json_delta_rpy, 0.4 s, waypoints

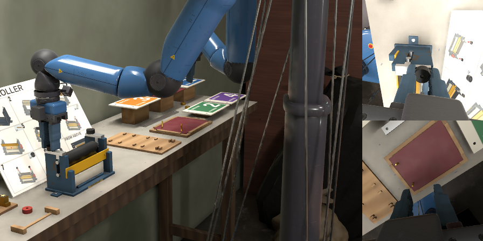R 277 -455 195, 9 -10 -99, -71 -70 0, 36. L 572 160 137, 0 0 -100, 87 -49 0, 24. Camera 38 1598 624, 12 -96 -27, -99 -12 0

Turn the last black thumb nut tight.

{"right": {"position": {"x": 0.2, "y": 0.0, "z": 0.0}}, "left": {"position": {"x": 0.2, "y": -0.1, "z": -0.3}, "rotation": {"roll": 0.0, "pitch": 0.0, "yaw": -54.4}, "grip": 0.17}}
